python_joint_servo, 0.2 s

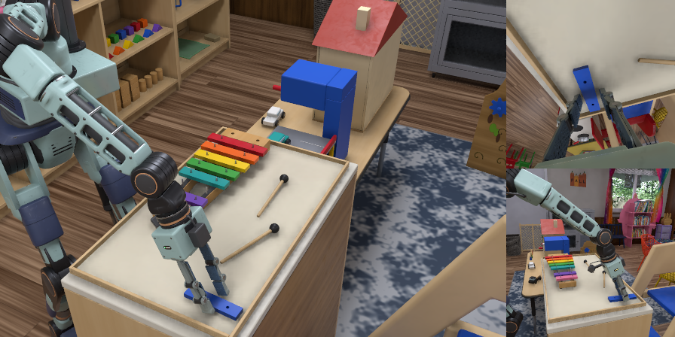R joints 37 74 46 76 116 -31 -168, 722 -83 33, 39 10 -91, -24 97 0, 42. Torso joints 385. Camera 1306 -585 888, -56 59 -58, 73 69 0
arm.servo_j([0.645, 1.289, 0.800, 1.323, 2.026, -0.541, -2.926])
arm.gripper.move(0.042)
torso.move(0.385)

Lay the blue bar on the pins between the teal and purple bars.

arm.gripper.move(0.018)
